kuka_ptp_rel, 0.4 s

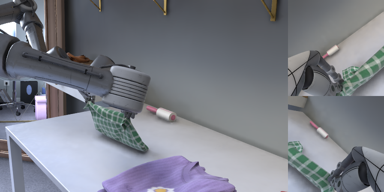R joints 61 54 -76 126 25 -71 81, 644 -108 175, 11 3 -99, 96 24 11, 0, tips 19 50 132, 26 54 136, 5 46 133, -11 51 132. L joints 94 56 -120 133 22 -69 125, 610 138 174, 11 0 -99, -99 -3 -11, 0, tips 18 -48 133, 27 -58 137, 5 -44 130, -12 -51 131. Torso joints 712. Base. Camera -36 -1207 588, 55 80 -26, 82 -57 0

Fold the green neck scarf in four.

R: PTP_REL {A1 4.35, A2 1.24, A3 2.51, A4 2.94, A5 5.66, A6 -5.41, A7 2.32}
L: PTP_REL {A1 5.76, A2 3.06, A3 1.08, A4 1.28, A5 5.73, A6 3.14, A7 -4.50}
